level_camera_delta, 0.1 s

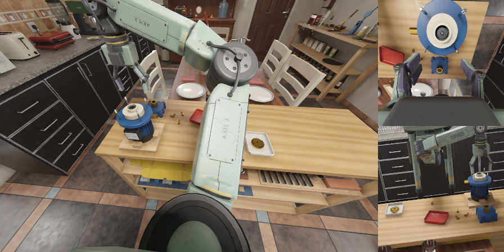R -214 255 442, 0 100 1, -100 0 7, 89. Base. Head 5 47. Camera 489, 0 73 68, 100 0 0

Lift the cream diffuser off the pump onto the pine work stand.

R495505460499502500505 B500500500
